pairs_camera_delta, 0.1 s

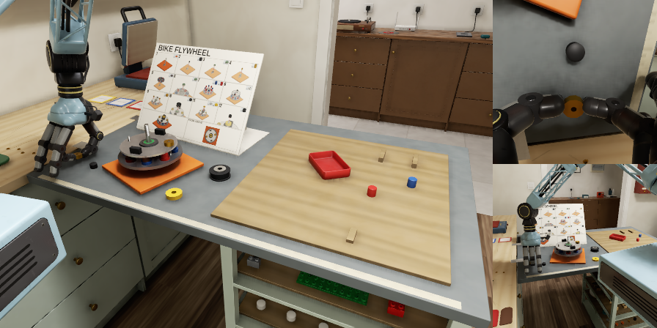R -478 -17 1010, -6 93 35, -47 28 -83, 19, tips 0 -24 157, 30 95 176, 0 18 160, -30 97 176. Camera 474, -2 -88 -48

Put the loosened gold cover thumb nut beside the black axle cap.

position x=+0 y=+4 z=+2 grip=-15 thumb thumb_x=+0 thumb_y=+8 thumb_z=-3 index index_x=+0 index_y=+0 index_z=+0 middle middle_x=+0 middle_y=-11 middle_z=-6 ring ring_x=+0 ring_y=+0 ring_z=+0
